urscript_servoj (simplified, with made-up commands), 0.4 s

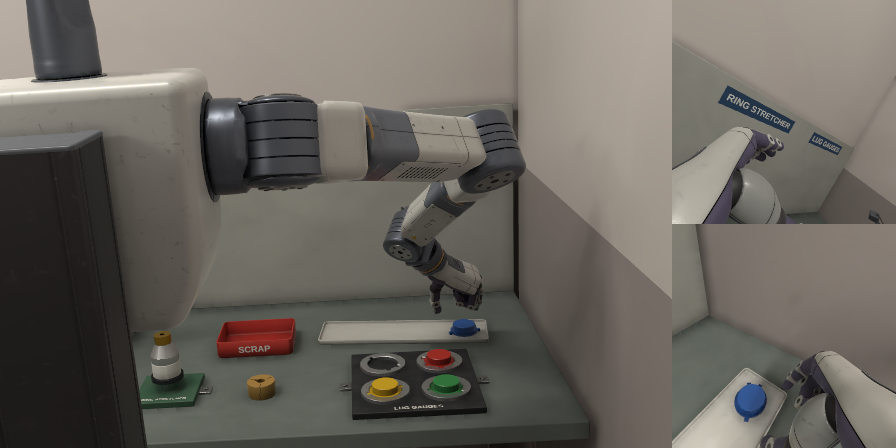R joints 75 55 -112 79 -142 62 -33, 606 -490 81, 37 3 -93, 8 -100 0, 38, tips 15 10 124, 15 83 126, 6 43 74, -10 40 66, -22 40 59. L joints 25 18 -12 94 90 -43 10, 617 67 346, 5 -98 -20, -94 2 -34, 96, tips 15 12 123, 21 -106 124, 4 -106 125, -13 -107 122, -28 -104 102. Torso joints 807. Base. Camera -833 -310 654, 96 3 -26, 1 -100 -6
right: servoj([1.3017, 0.9569, -1.9582, 1.3782, -2.4847, 1.0791, -0.5718])
right: rq_move(154)
right: set_thumb([0.015, 0.010, 0.124])
right: set_index([0.015, 0.083, 0.126])
right: set_middle([0.006, 0.043, 0.074])
right: set_ring([-0.010, 0.040, 0.066])
right: set_little([-0.022, 0.040, 0.059])
left: servoj([0.4282, 0.3161, -0.2064, 1.6457, 1.5670, -0.7585, 0.1770])
left: rq_move(0)
left: set_thumb([0.015, 0.012, 0.123])
left: set_index([0.021, -0.106, 0.124])
left: set_middle([0.004, -0.106, 0.125])
left: set_ring([-0.013, -0.107, 0.122])
left: set_little([-0.028, -0.104, 0.102])
set_torso([0.807])
set_base([0.000, 0.000, 0.0000])

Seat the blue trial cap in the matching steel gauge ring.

right: servoj([1.2172, 0.8136, -1.9245, 1.0805, -2.4859, 0.9610, -0.5252])
right: rq_move(153)
right: set_index([0.015, 0.084, 0.126])
right: set_ring([-0.010, 0.040, 0.065])
right: set_little([-0.021, 0.040, 0.058])
left: servoj([0.4267, 0.3167, -0.2061, 1.6488, 1.5664, -0.7582, 0.1783])
set_base([0.000, 0.000, 0.0003])
